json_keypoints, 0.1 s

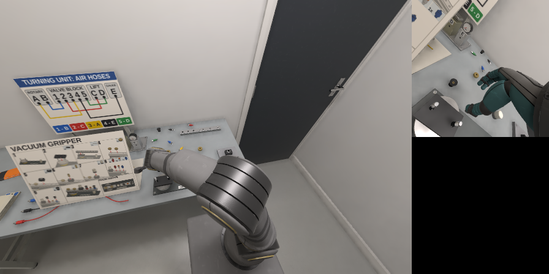R 409 260 963, 1 1 -100, 100 -1 1, 49, tips 13 9 105, 18 71 106, 3 69 106. Base. Camera 17 142 1518, 68 -15 -72, -21 -98 0
{"arm": {"points": [408.5, 258.6, 1083.3, 375.1, 260.6, 963.0, 443.8, 259.9, 963.5], "thumb": [13.2, 8.7, 104.5], "index": [17.5, 70.8, 105.6], "middle": [3.5, 69.3, 105.6]}, "base": [0.0, 0.0, 0.000]}

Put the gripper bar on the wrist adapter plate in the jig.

{"arm": {"points": [475.1, 230.8, 1084.9, 444.6, 232.7, 964.5, 508.3, 232.1, 965.2], "thumb": [13.2, 12.7, 104.5], "index": [18.0, 68.2, 105.5], "middle": [3.5, 67.8, 105.6]}}
